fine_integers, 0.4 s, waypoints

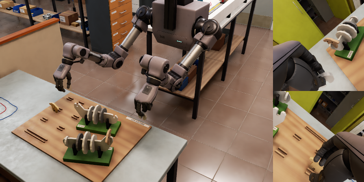R 641 -342 150, 4 1 -100, 99 14 4, 24, tips 15 27 124, 22 66 125, 5 66 125, -11 40 66, -27 37 59. L 618 198 224, 5 1 -100, -100 0 -5, 3, tips 15 -37 124, 21 -54 126, 5 -55 125, -12 -43 56, -28 -40 51. Base. Camera 1350 789 983, -63 -53 -56, -63 78 -3
64051,-34158,14967,20485,23507,580,2391,1524,2722,12399,2221,6631,12481,500,6596,12511,-1129,4002,6629,-2703,3749,5913,61850,19764,22390,-21956,21879,-454,251,1479,-3696,12396,2105,-5440,12583,500,-5454,12463,-1177,-4277,5553,-2763,-3959,5074,0,0,0

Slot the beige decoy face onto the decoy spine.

71628,-38175,9800,21411,22508,567,2392,1535,2731,12401,2237,6695,12463,500,6495,12511,-1154,3967,6552,-2738,3787,5886,61868,19761,22402,-21958,21884,-455,0,2116,-7301,10489,1908,-3313,11563,500,-3894,11561,-1156,-4198,5607,-2742,-3967,5067,0,0,-3
